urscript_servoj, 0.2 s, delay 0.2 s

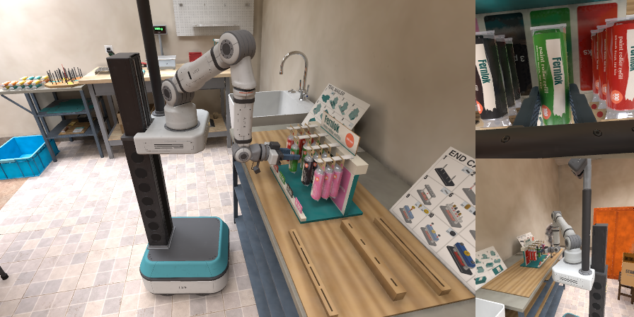R joints 42 54 128 -52 -82 -2, 550 -208 969, 97 18 -17, -18 98 0, 36. Torso joints 606. Base. Camera 316 -1125 1491, 0 86 -51, 100 -1 -1
servoj([0.7360, 0.9500, 2.2358, -0.9095, -1.4290, -0.0336])
rq_move(171)
set_torso([0.606])
set_base([0.000, 0.000, 0.0000])

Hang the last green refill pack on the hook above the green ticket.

servoj([0.6999, 0.9586, 2.2033, -0.8753, -1.4143, -0.0136])
rq_move(180)
set_base([0.000, 0.000, 0.0007])
